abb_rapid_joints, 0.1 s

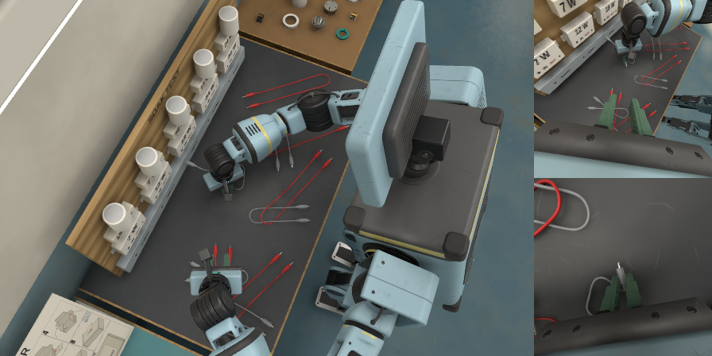R joints 82 -6 -73 53 61 -88 -85, 521 54 16, -7 4 -100, 64 77 -1, 11. L joints 113 88 -84 123 116 -64 -33, 405 309 291, 27 -57 -77, -91 -41 -1, 24. Torso joints 460. Base. Camera 219 489 1446, 13 -34 -93, -92 -39 1
T_ROB_R: MoveAbsJ [81.6,-5.6,-72.7,53.0,60.6,-88.1,-85.4], vmax, fine, tool0;
T_ROB_R: g_MoveTo 11.0;
T_ROB_L: MoveAbsJ [113.4,87.9,-83.6,123.5,115.6,-63.9,-33.1], vmax, fine, tool0;
T_ROB_L: g_MoveTo 24.2;
Set_torso [460.4];
Set_base [0.0,0.0,0.0];

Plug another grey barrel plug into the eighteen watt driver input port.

T_ROB_R: MoveAbsJ [82.5,-4.8,-71.7,55.7,61.2,-89.8,-83.8], vmax, fine, tool0;
T_ROB_R: g_MoveTo 0.4;
T_ROB_L: MoveAbsJ [113.4,87.9,-83.6,123.6,115.6,-63.9,-33.0], vmax, fine, tool0;
